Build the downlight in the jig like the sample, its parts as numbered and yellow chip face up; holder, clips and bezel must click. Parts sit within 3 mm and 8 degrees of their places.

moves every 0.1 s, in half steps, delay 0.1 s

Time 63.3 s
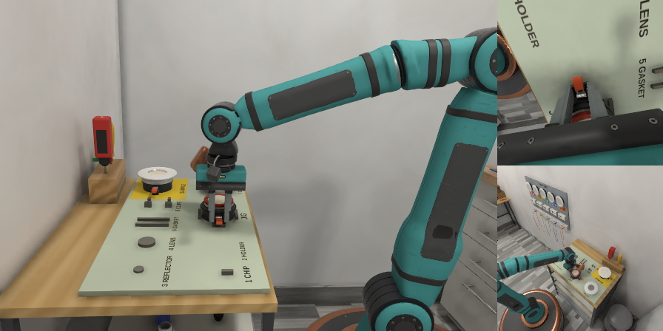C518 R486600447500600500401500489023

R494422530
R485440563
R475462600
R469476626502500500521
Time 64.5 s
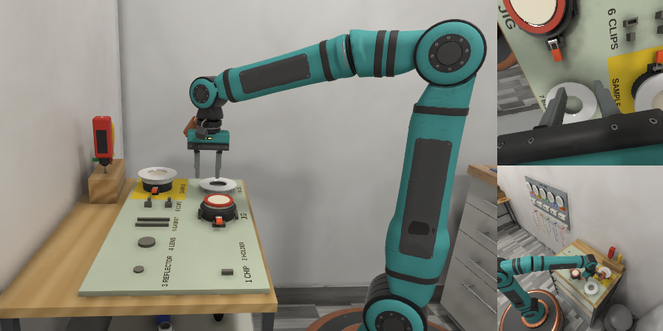C518 R472591498500600499401500489044

R485518569
hold
hold
hold
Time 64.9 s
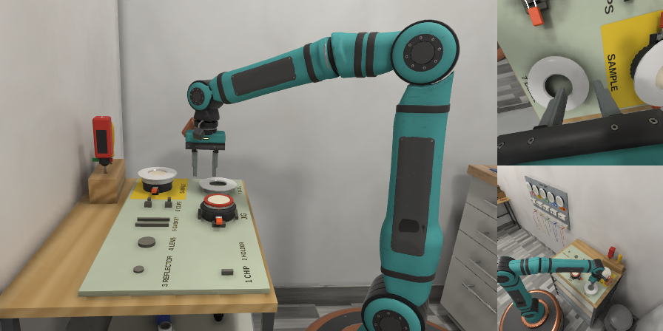C518 R470593507500600500401500489044

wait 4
R501498496
hold
hold
hold
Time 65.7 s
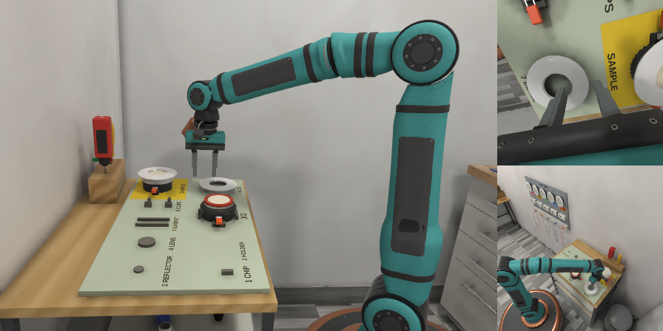C518 R470594507500600500401500489044

hold
R502514498
R503530497
R503538497
R502534500
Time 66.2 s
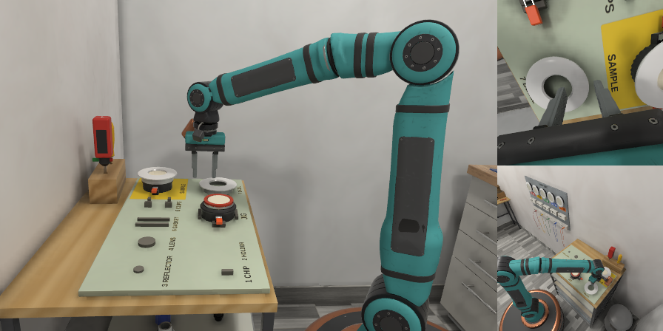C518 R470596507500600500401500489044

R502520500
hold
hold
R502498498500500500484
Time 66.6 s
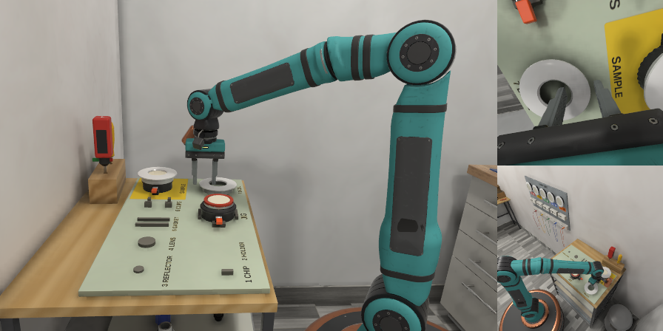C518 R470600507500600500401500489044

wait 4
R502498500
hold
hold
hold
R502466498
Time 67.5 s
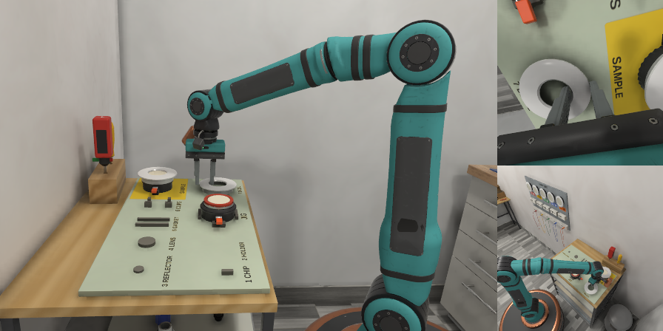C518 R470600507500600500401500489031

R501438494
R504426470
R505436441
R508452408
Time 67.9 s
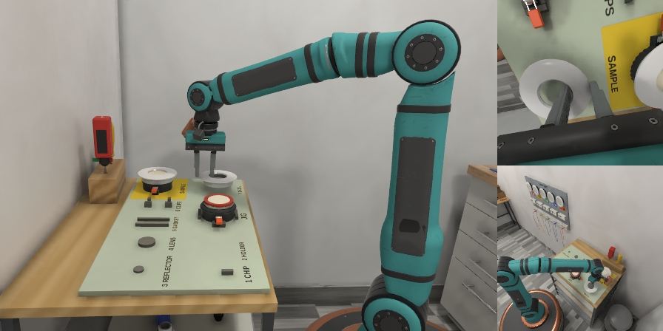C518 R471591504500600500401500489031

R511460383
R514468368
R514474360
R513484358
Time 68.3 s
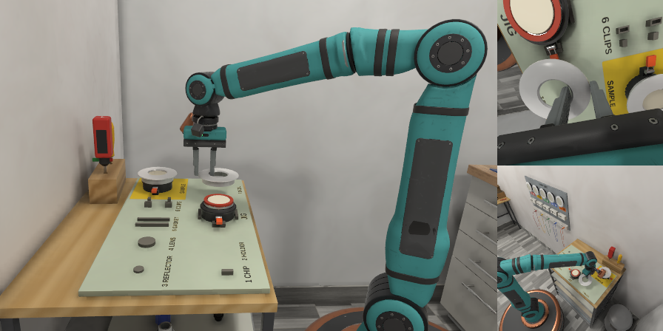C518 R472586485500600501401500489031

R512494360
R511500375
R510504397
R508504433
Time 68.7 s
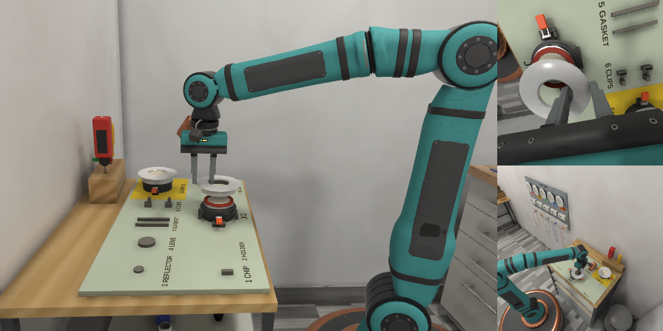C518 R474586466500600501401500489031

hold
hold
hold
hold
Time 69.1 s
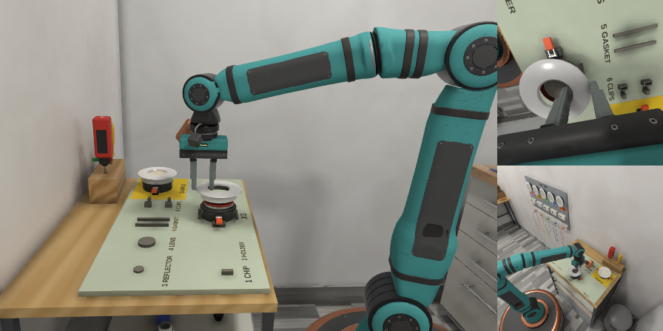C518 R474586461500600500401500489031

R502516500
R502530500
R502534500
R502528500
R502518500
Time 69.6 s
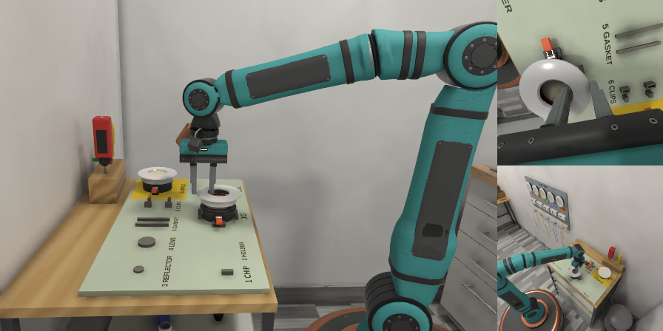C518 R474590461500600500401500489031

R502512500
hold
hold
hold
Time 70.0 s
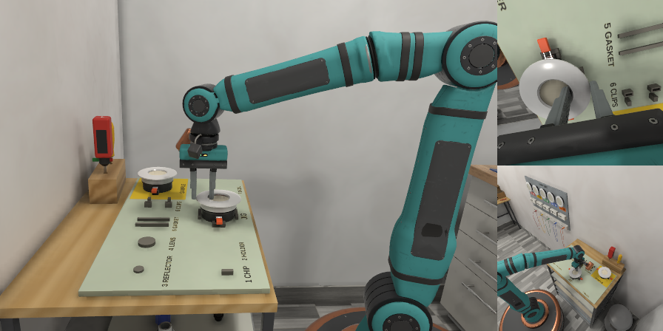C518 R474593461500600500401500489031

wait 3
R502498502
hold
hold
R502498500500500500510
R502498500500500500507
hold
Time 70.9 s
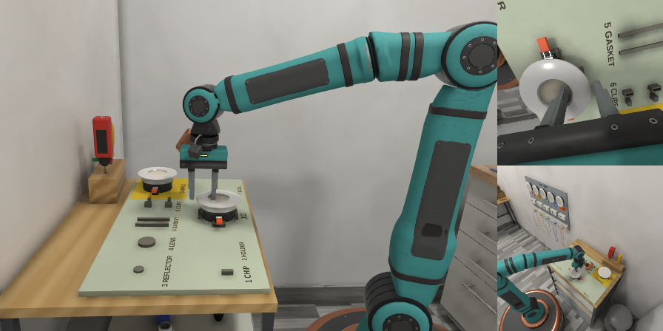C518 R474593461500600500401500489038

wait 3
R502488500
R506480501500500500524
R525478503
R546482504
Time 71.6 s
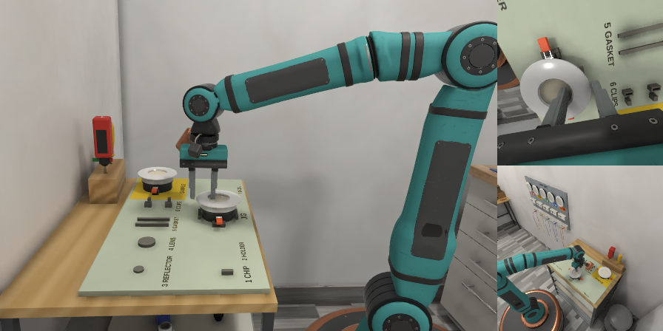C518 R475591461500600500401500489053

R559490505
R559498505
R542506503
R523510501
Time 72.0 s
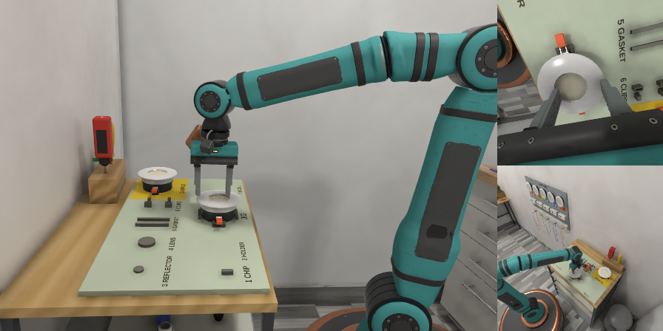C518 R482590462500600500401500489062

R510514500
R504516499
R502518500
R502522500
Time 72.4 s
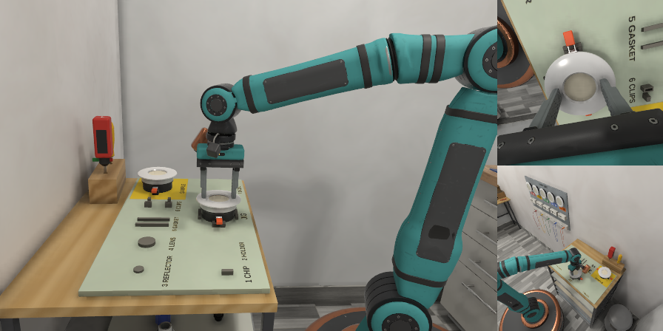C518 R484592462500600500401500489062

R502528500
R502534500
hold
hold
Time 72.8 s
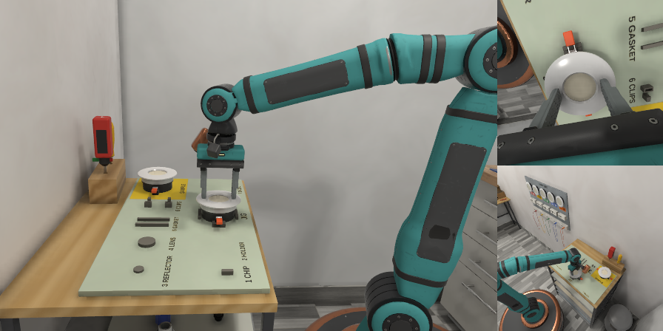C518 R484592462500600500401500489062

hold
R502502500
R504470501
R513428501
R523388503500500500518
R540370503
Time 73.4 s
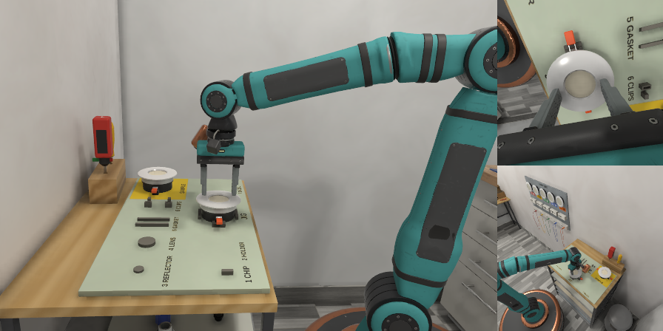C518 R485585463500600500401500489073

R550382505
R542418503
R527452502
hold
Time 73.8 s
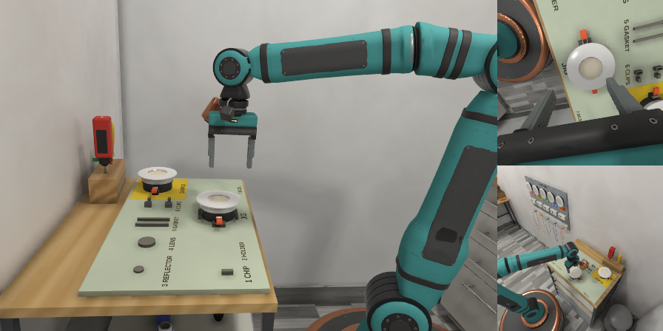C518 R491570463500600500401500489080

hold
hold
hold
hold
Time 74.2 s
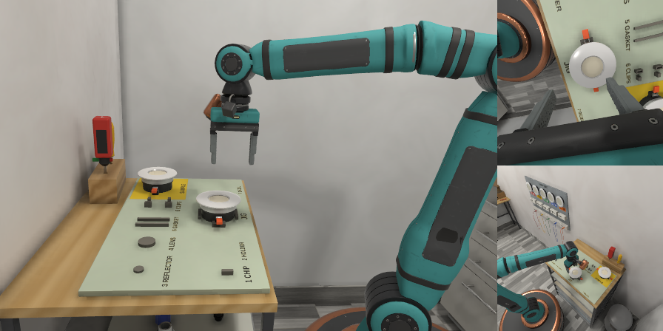C518 R492569463500600500401500489080

hold
hold
hold
hold
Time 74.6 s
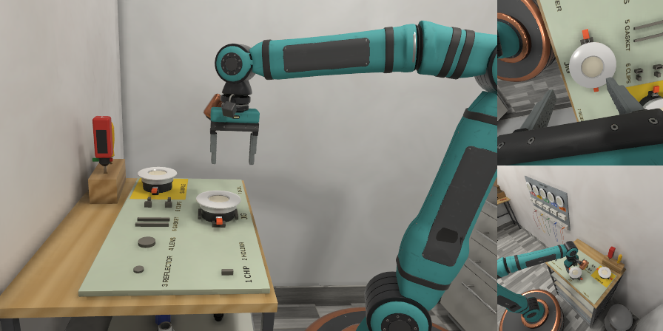C518 R492569463500600500401500489080

hold
hold
hold
hold
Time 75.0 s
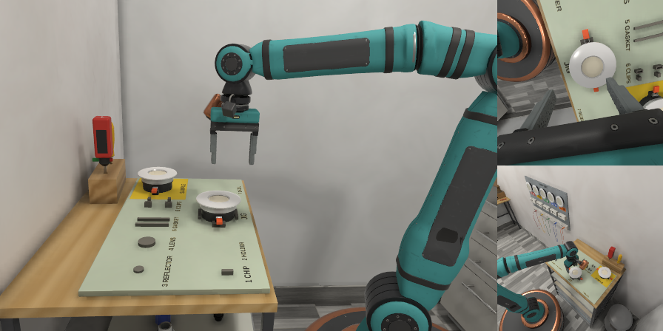C518 R492569463500600500401500489080

done
